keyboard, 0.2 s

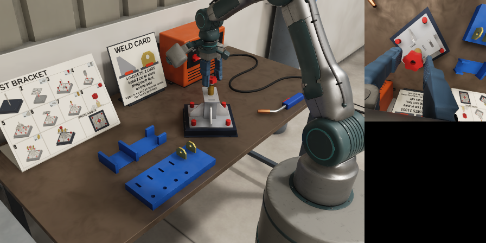R 102 626 1218, 1 100 1, -75 2 -66, 52. Base. Camera 1640, 1 55 83, 100 -1 0

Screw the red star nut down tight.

> d9 s6 q24
